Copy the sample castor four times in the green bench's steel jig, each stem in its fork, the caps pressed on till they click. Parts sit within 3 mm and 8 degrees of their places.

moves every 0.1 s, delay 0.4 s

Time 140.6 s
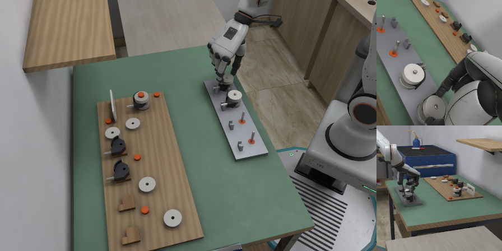C550 R538687467500600500428500430029t521532676i521601678m509564589r486560580l469559573e621580425

R483496453m500499506r500500503l501498504
R483499452m500500503r500500503
R484499453m500500502r500500503l500500502
R484499454r500500503
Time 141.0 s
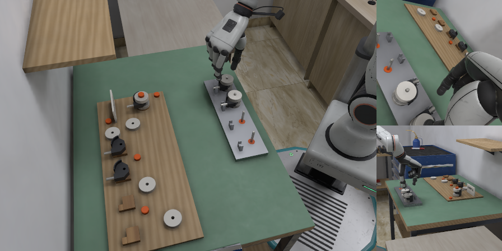C550 R534676458500600500428500430035t521527676i521606678m509563599r486557587l469557578e625578419

R485499456r500500503l500501502
R487500461
R489500467
R492500475
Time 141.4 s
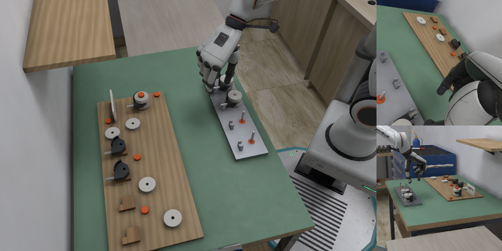C550 R526675438501600500429501430035t522527676i521606678m509562605r486557591l470555583e628577413

R494500483
R497499491
hold
hold
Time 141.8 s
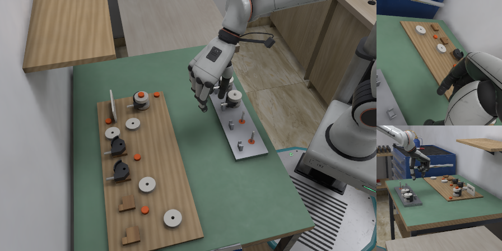C550 R520675421501600500428501430035t522527676i521606678m509562605r486557594l470555584e629577410

hold
R500500500500499500500
hold
B495496500
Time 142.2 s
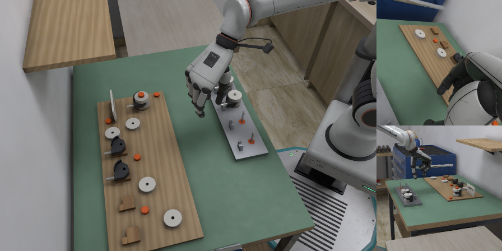C550 R518675417500600500429500430035t522527676i521606678m509562605r486557594l470555585e629577410

B487489500
B478482500
B470475500
B463469500
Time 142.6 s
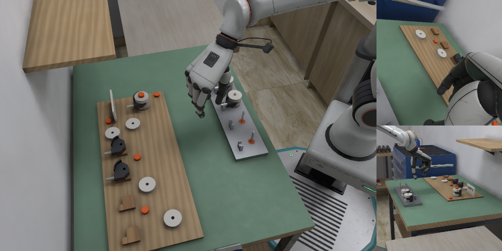C550 R518675417500600500429500429035t522527676i521606678m509562605r486557594l470555585e628577410

B457464500
B453461500
B450459499
B450459499
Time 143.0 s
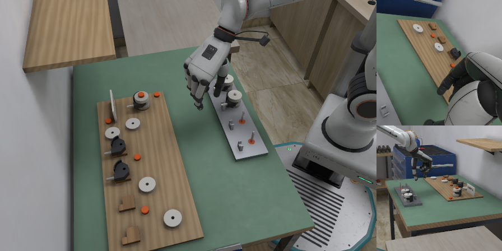C550 R517675428500600500429500429035t522527676i521606678m509562605r486557594l470555585e627577421

B451459500
B454461500
B458465500
B464470500
